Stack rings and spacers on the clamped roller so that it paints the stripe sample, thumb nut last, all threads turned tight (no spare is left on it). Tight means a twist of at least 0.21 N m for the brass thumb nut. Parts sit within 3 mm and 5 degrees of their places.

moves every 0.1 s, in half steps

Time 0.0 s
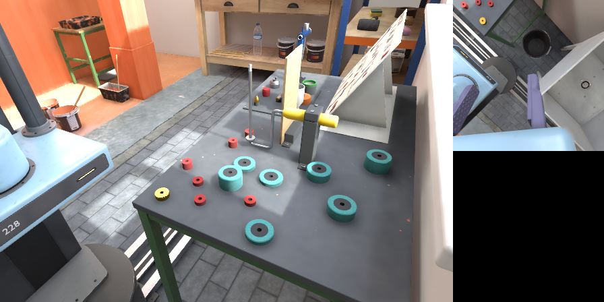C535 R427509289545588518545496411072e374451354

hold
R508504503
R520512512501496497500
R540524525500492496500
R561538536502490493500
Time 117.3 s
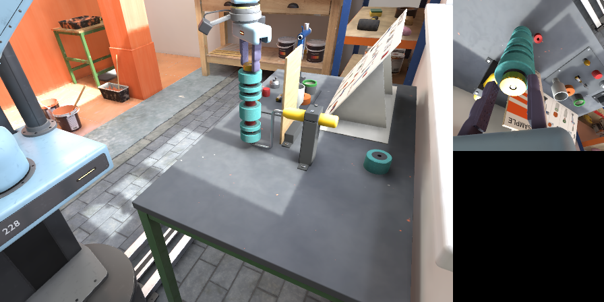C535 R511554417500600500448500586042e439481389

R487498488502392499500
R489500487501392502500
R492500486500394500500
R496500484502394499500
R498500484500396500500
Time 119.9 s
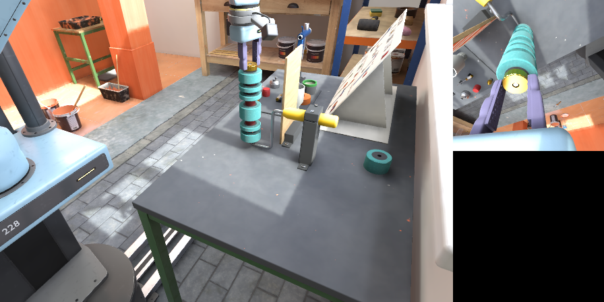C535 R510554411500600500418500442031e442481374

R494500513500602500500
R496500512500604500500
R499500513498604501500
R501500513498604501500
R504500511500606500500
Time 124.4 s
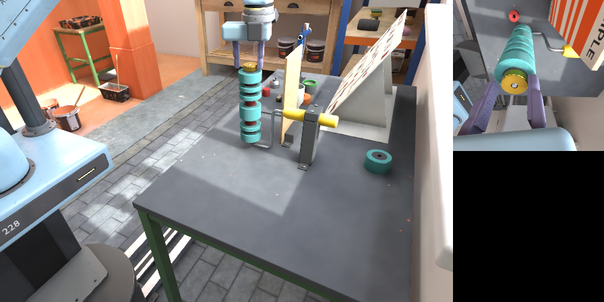C535 R518554413500600500599500486042e439487403

R500500517500392500500
R498500516500392500500
R494500517501390502500
R491500516501392502500
R486500514500392500500
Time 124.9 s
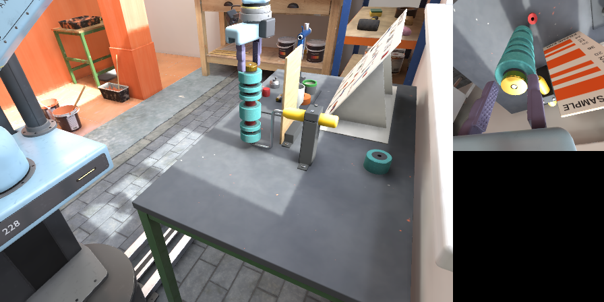C535 R516554417500600500562500578042e440486397

R484500508500392500500
R483500505500390500500
R484500502500390500500
R482500498501392502500
R483500496501392502500
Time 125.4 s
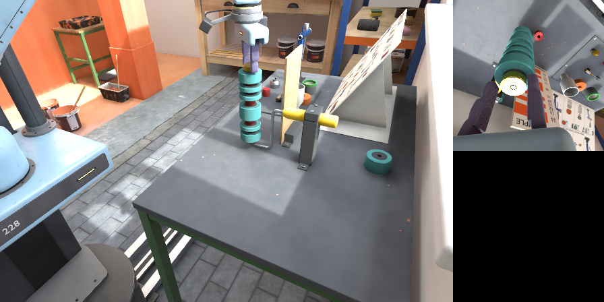C535 R512555418500600500463500593042e439482390

R484498491502392499500
R485498489502390499500
R488500485500392500500
R494502485500394500500
R496500484500396500500
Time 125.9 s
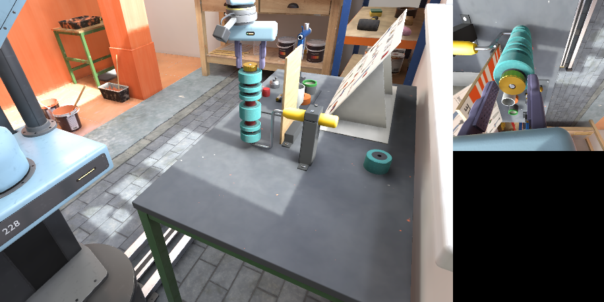C535 R509554414500600500401500516042e439480381

R500500483500396500500
R502500484500398500500
R505500485502398499500
R508500486502402499500
R509500490500418500500
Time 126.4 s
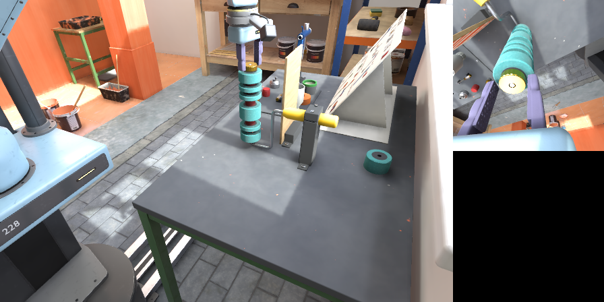C535 R510554410500600500430500429042e441481372

R509500496500440500500
R509500501500464500500
R504500499500486500500
hold
hold
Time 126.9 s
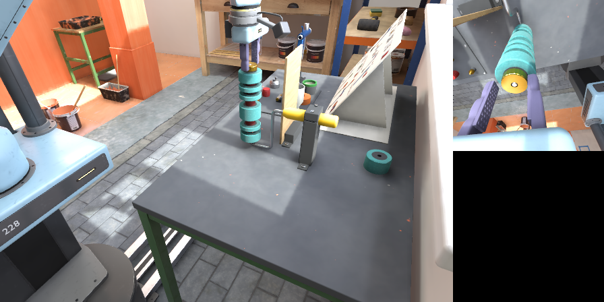C535 R511554410501600500448500414042e443482371

R500500500501500502460
R500500500500500500460
R500500500500500500461
hold
R497500499500502500500
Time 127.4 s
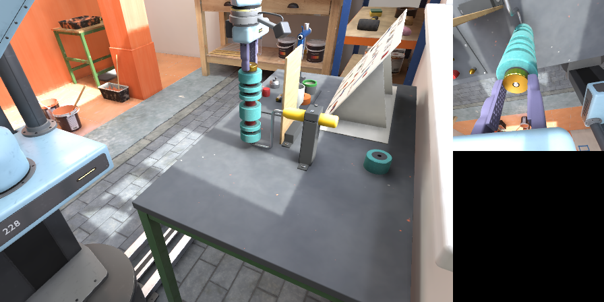C535 R512554410500600500448500414030e443483371

R497500499500516500500
R494500502498536501500
R493500505498562501500
R492500507501584502500
R493500509501598502500
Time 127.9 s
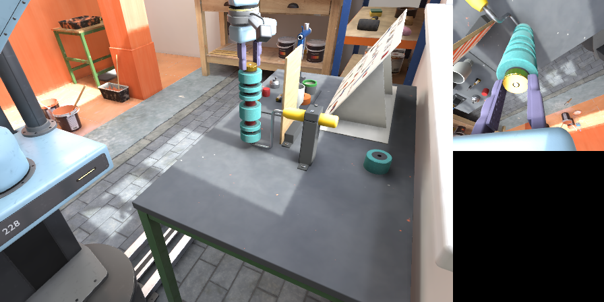C535 R510554412500600501412501453030e442481374

R494500511498604501500
R496500512498604501500
R498500512498606501500
R500502511498608501500
R502502510499608503500
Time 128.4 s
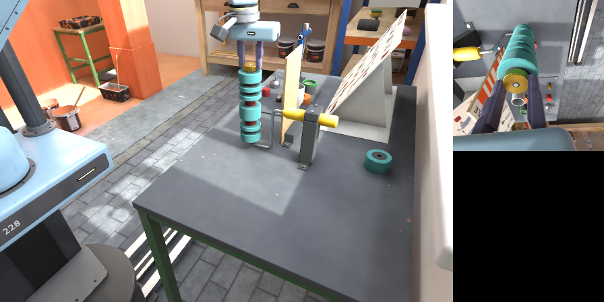C535 R510554415501600500408501539030e439480382

R504502509501598502500
R502502506501572502500
R501502502499550503500
R499502503499540503500
R498502501501538502500
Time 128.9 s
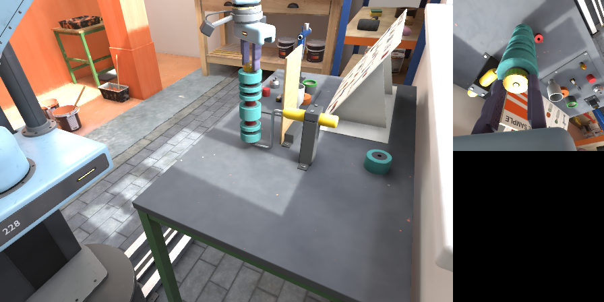C535 R512554417501600500452500588030e439481387

R498502501500538500500
R498502501499538503500
R498502501499538503500
R500502500501538502500
R500502500501538502500
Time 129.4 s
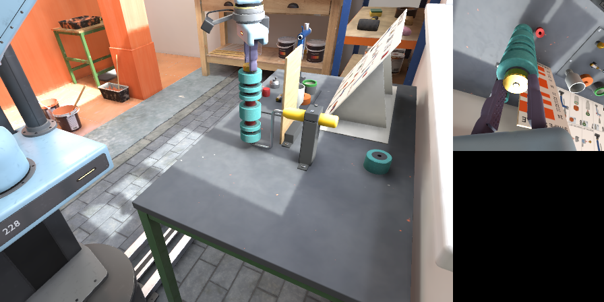C535 R514554417501600500484500599030e439482390

R500502500501538502500
R500502500501538502500
R500502500501538502500
R500502500501538502500
R500502500501538502500
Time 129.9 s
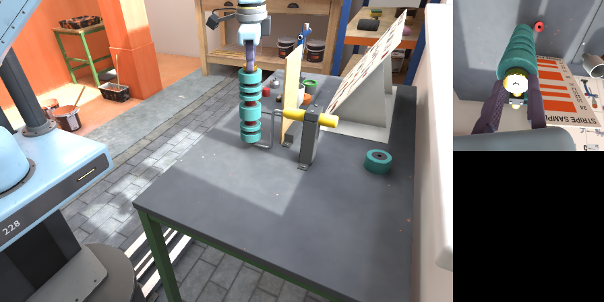C535 R515554417501600500519500598030e440483392

R500502500501538502500
R499502498501538502500
R499502498501538502500
R501502497501550502500
R502502495501578502500
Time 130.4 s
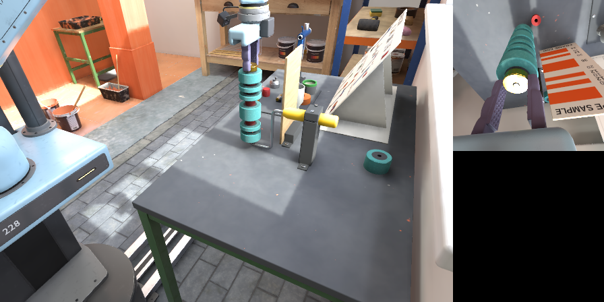C535 R516554416500600500558500581030e440484395

R503502492500602500500
R503502490500610500500
R501502491501598502500
R500502494501570502500
R499502496500548500500
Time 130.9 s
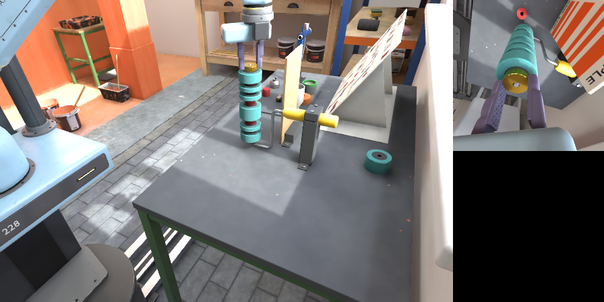C535 R517554414500600500599500512030e439486400

R497502497500538500500
R497502497500536500500
R497502497500538500500
R496502495500548500500
R494502491500576500500e492504524
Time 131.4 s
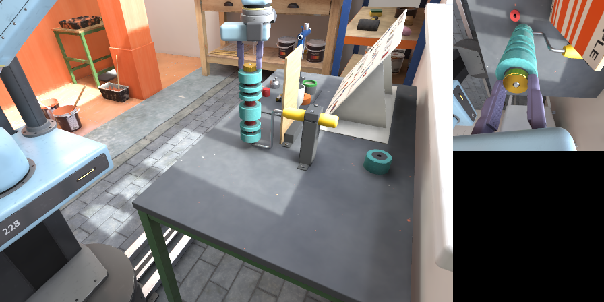C535 R517554412500600500595500470030e439486402

R492502490500600500500
R490502491500608500500
R490502491500600500500
R491502495500576500500
R494502496500548500512
